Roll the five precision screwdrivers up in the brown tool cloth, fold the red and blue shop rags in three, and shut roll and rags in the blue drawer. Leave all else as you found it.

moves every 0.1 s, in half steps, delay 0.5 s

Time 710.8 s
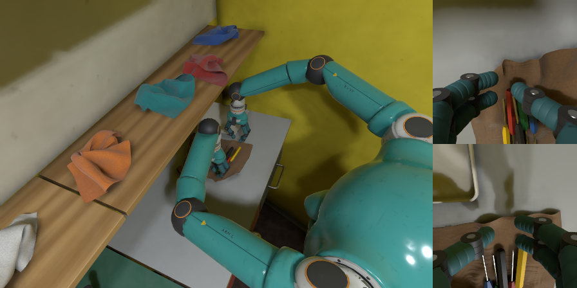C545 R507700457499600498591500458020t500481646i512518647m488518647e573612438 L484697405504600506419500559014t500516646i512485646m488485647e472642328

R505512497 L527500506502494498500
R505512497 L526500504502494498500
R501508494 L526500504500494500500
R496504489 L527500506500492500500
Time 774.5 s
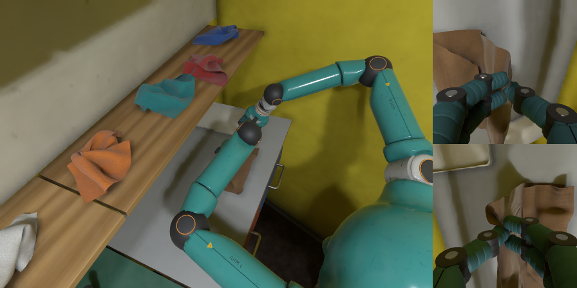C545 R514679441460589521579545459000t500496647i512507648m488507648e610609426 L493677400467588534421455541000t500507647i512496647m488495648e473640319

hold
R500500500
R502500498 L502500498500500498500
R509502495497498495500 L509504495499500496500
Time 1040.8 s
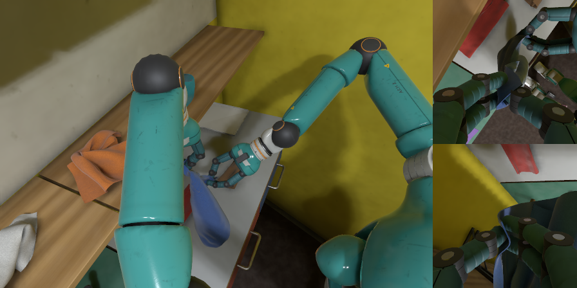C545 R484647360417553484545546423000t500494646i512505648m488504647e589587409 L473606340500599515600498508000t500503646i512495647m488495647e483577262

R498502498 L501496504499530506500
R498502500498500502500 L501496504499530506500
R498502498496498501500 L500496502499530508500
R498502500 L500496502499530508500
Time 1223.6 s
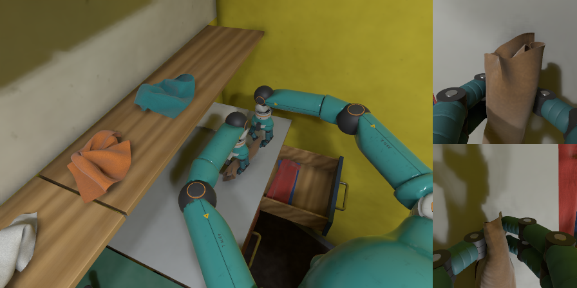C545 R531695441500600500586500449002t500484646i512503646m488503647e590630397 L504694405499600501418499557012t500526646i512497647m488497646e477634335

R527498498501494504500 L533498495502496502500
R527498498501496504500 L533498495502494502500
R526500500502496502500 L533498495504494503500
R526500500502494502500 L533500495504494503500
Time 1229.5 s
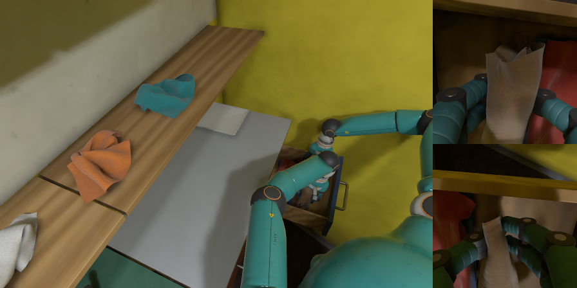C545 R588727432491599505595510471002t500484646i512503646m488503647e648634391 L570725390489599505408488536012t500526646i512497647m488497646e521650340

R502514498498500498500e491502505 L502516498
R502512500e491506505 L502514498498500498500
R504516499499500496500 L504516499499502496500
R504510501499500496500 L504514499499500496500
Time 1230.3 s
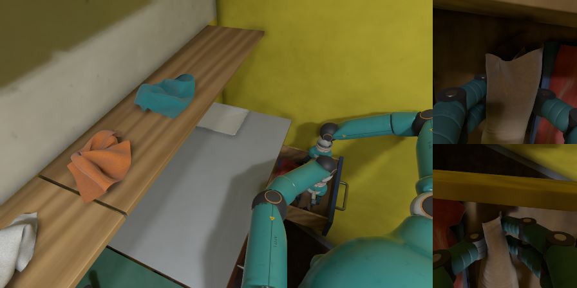C545 R588732431493600503595508471002t500484646i512503646m488503647e646636392 L571731389492600504407491536012t500526646i512497647m488497646e522653339

R504510499 L504512499
R504506499498500498500 L502508498498500498500
R502504498 L502504498t500494498m500505498
Lt500496499i500504499
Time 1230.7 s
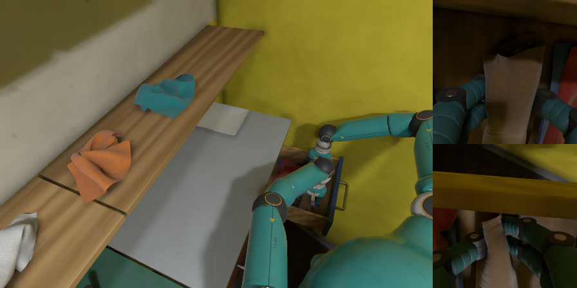C545 R589735431496600502595504471002t500484646i512503646m488503647e644637393 L572734389495600503407494536012t500526646i512496647m488497646e522655338

L500502500
Lt500496499
hold
Lt500495499m500504499
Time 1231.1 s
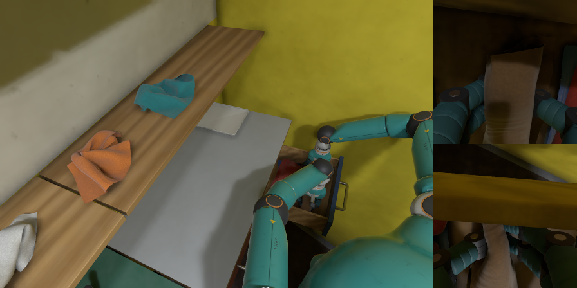C545 R590736430498600501596502471002t500484646i512503646m488503647e643638393 L572736389497600501407497536001t500519644i512502644m488500645e523657338

Rt500511496
R500500500500500498500t500507497i500499499m500497498 L498502500500500498500t500499500i500497500m500497500
R500500502499500496500t500496499i500513501m500512500 L498502502498500498500t500509501i500480502m500480502
R498500502t500486500i500519501m500520500 L498502502499500496500t500518501i500464502m500471502
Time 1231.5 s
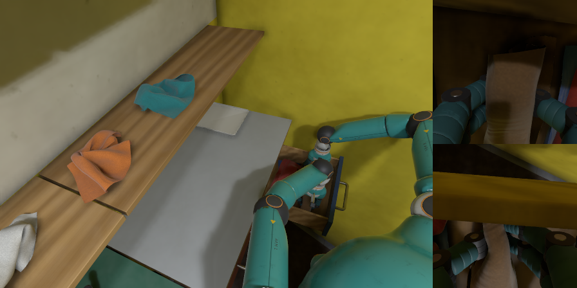C545 R590737430498600501596502471002t500484646i512503646m488503647e643638393 L573737388497600501407497536000t500519644i512503645m488501645e523657338

R498500502498500498500t500483501i500524501m500525500 L498500502499500496500t500518501i500470501m500468501
R498498502499500496500t500487500i500519500m500520500 L496498501499500496500i500478500m500477500
R498498502499500496500 L496498501i500488499m500486499
R498498500499500496500 L496498501498500498500
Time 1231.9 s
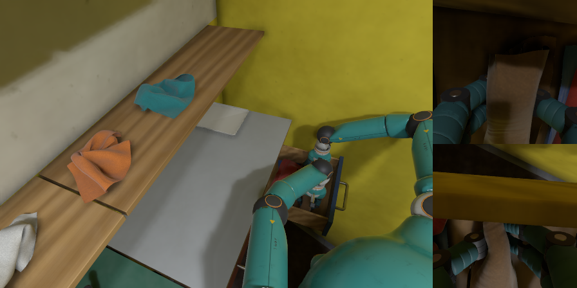C545 R590737430499600501596501471003t500484645i512504646m488504647e643638393 L572737389498600501407498536003t500519644i512501645m488499645e522657338

R498500500 L498498502499500496500
R498500502498500498500 L498500502499500496500m500499500
R498500502497500495500 L498500502497500495500i500499500
hold
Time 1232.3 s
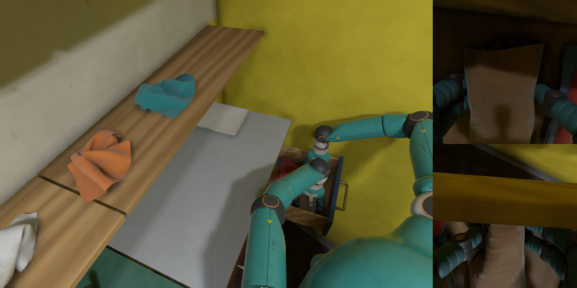C545 R590736431502600499596498471043t500468646i512528647m488529647e641639394 L572737389501600500407501536054t500538645i512467647m488466647e521658338

R498500502499500496500 L496498501499500496500
hold
hold
hold
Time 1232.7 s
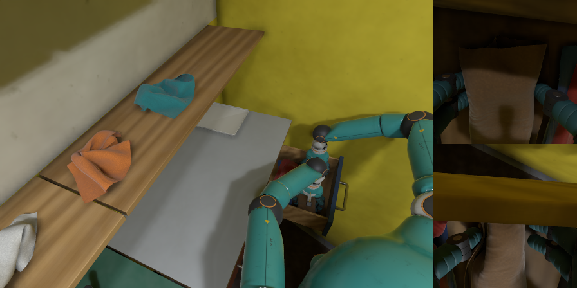C545 R590736431504600498595495471048t500467645i512532647m488532647e640639395 L571736389503600499407504536060t500539645i512463646m488462646e519658338

hold
hold
hold
hold
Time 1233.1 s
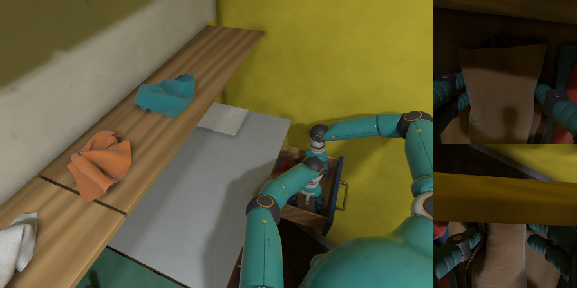C545 R589736431507600497595493471048t500467645i512532647m488532647e638639395 L571736389506600498407506536060t500539645i512462646m488462646e518658338

hold
hold
R500498500t500496500i500504500m500504500 Lt500506500i500494500m500494500
R500496500 L500498500t500509500i500491500m500491500
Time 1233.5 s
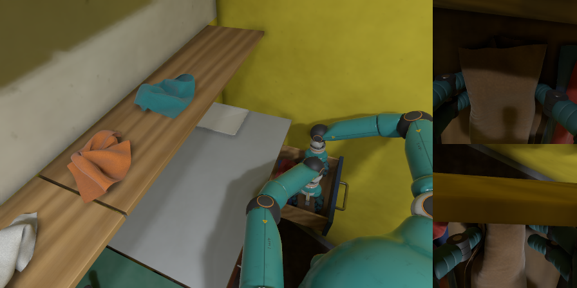C545 R589736431507600497595493471048t500467645i512532647m488532647e638639395 L571736389506600498407506536060t500539645i512462646m488462646e518658338

R500494500 L500494500t500508500
R500494500 L500494502
R500494500 L500492502
R498492500 L500492500
R498488500 L498488500
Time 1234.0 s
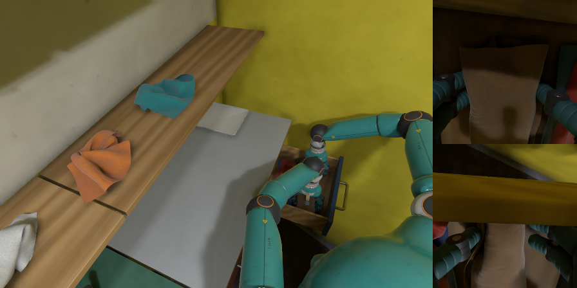C545 R589736431507600497595493471051t500465645i512533646m488533647e638639395 L571736389506600498407506536065t500542645i512459646m488459646e518658338

R500486500 L498486500
R500484500 L498484500
R500482500 L498482500
R498478502 L498478502
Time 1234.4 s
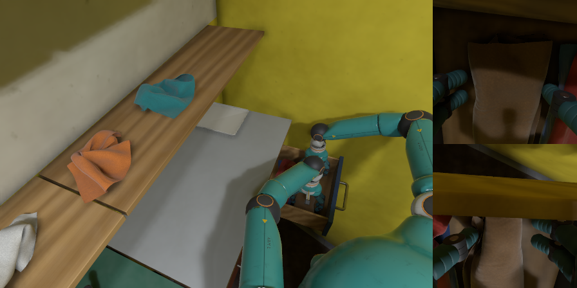C545 R589735431507600497595493471055t500463645i512535646m488535647e638639395 L571735389506600498407506536077t500548645i512454646m488453646e518657338

R498476502 L498476502
R500472500 L500472502
R500468500 L500470500
R498466500 L498466500
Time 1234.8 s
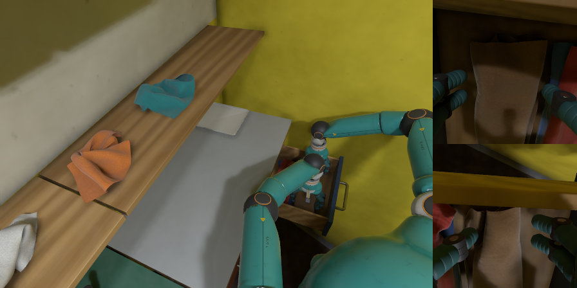C545 R589732431507600497595493471055t500463645i512535646m488535647e639637395 L570732389506600498407506536077t500548645i512454646m488453646e516656339

R500466500 L498466500
R500466500 L500466500
R500468500 L500468500
R500472500 L500472500
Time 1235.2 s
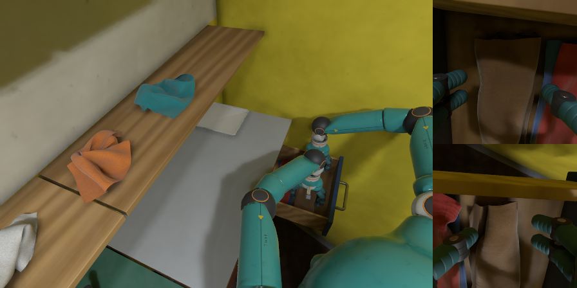C545 R589726431507600497595493470055t500463645i512535646m488535647e640635394 L570726390506600498407506536077t500548645i512454646m488453646e515653340

R500476500 L500476500
R500486500 L500486500
hold
hold
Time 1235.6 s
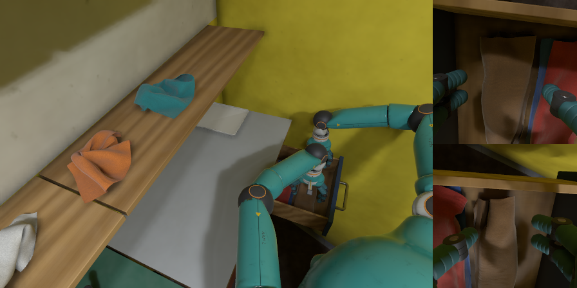C545 R589719431507600497595493470055t500463645i512535646m488535647e642632394 L570719390506600498407506536077t500548645i512454646m488453646e513649341

R500496500 L504488499502502500500t500495500i500505500m500505500
R500492500 L509474497506506499500
R500488500 L511462496512510500500t500495500i500505500m500505500
R500486500 L513458496514512498500t500495500i500505500m500505500
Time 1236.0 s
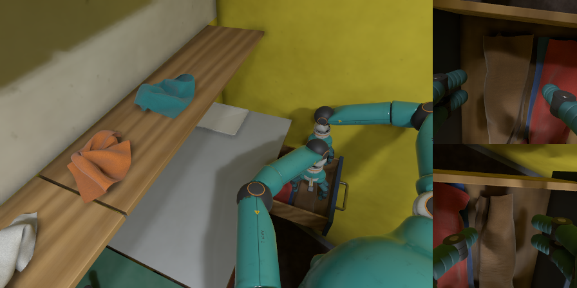C545 R589715431507600497595493470055t500463645i512535646m488535647e643630393 L570715390506600498407506536077t500548645i512454646m488453646e512646341

R500482500 L523468494517514497500t500495500i500505500m500505500
R500482500 L532484491517512495500t500495500i500505500m500505500
R500482500 L536494490515512492500t500495500i500505500m500505500
R500482500 L536494492515512492500t500495500i500505500m500505500
R500482500 L536496490515512492500t500495500i500505500m500505500
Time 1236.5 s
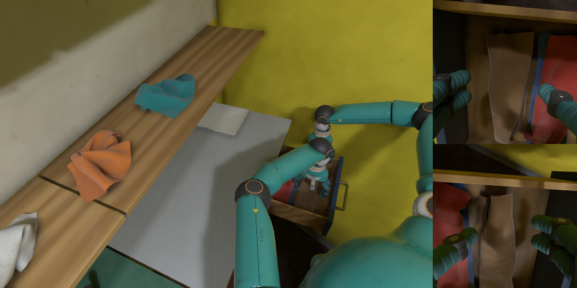C545 R589713431507600497595493470055t500463645i512535646m488535647e643629393 L571710389506600502408504540069t500543645i512458646m488458646e510643341

R500484500 L536496490515512492500t500495500i500505500m500505500
R498484500 L536496490515512492500t500495500i500505500m500505500
R498484502 L536494492517512493500t500495500i500505500m500505500
R496484501 L536494492518512491500t500495500i500505500m500505500
